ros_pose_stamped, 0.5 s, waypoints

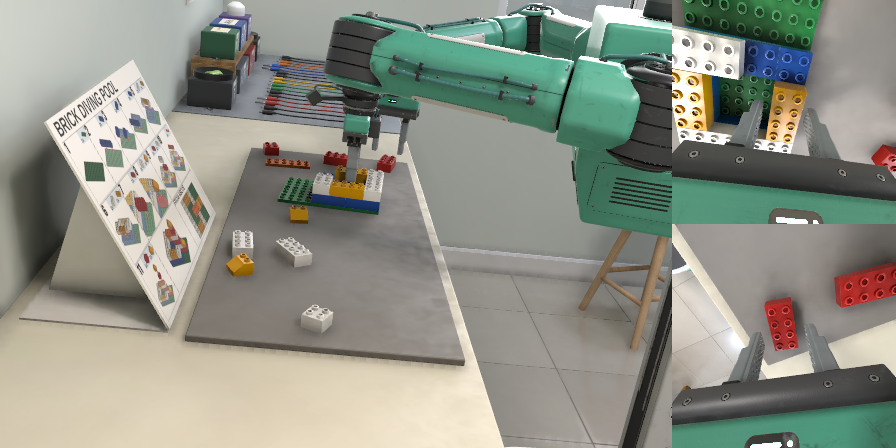R 506 -372 60, 0 0 -100, 100 1 0, 46. L 539 -171 53, 0 0 -100, 16 -99 0, 46. Base. Camera 239 1287 523, 20 -91 -37, -96 -25 10
right_pose: {position: {x: 0.5064, y: -0.3718, z: 0.0600}, orientation: {x: -0.704, y: -0.710, z: -0.002, w: 0.001}}
right_gripper: {position: 0.0465}
left_pose: {position: {x: 0.5392, y: -0.1715, z: 0.0525}, orientation: {x: -0.997, y: -0.081, z: 0.000, w: 0.001}}
left_gripper: {position: 0.0465}
base: {forward: 0.0000, left: 0.0000, turn_left: 0.000}

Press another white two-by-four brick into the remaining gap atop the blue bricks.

right_pose: {position: {x: 0.5063, y: -0.3719, z: 0.0598}, orientation: {x: -0.704, y: -0.710, z: -0.002, w: 0.002}}
left_pose: {position: {x: 0.5431, y: -0.1542, z: 0.1170}, orientation: {x: -0.993, y: -0.122, z: 0.000, w: 0.002}}
base: {forward: 0.0001, left: 0.0000, turn_left: 0.000}
